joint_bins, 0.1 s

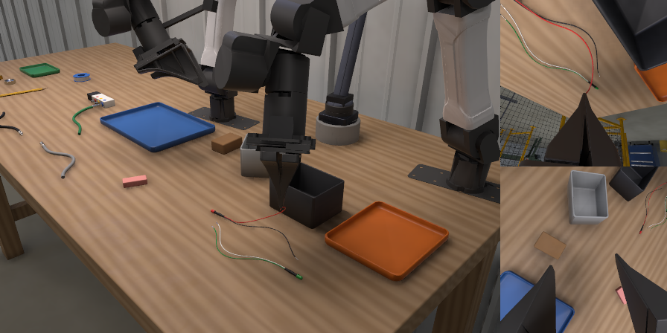R joints -2 -12 116 78 56 46, 246 -185 165, -1 56 -83, 76 54 36, 75. L joints 30 19 92 55 112 57, 415 128 79, 39 20 -90, -49 87 -1, 0. Camera 870 436 415, -70 -56 -46, -62 79 -2

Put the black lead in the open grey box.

128 128 128 128 128 128 255 124 130 128 130 124 132 0
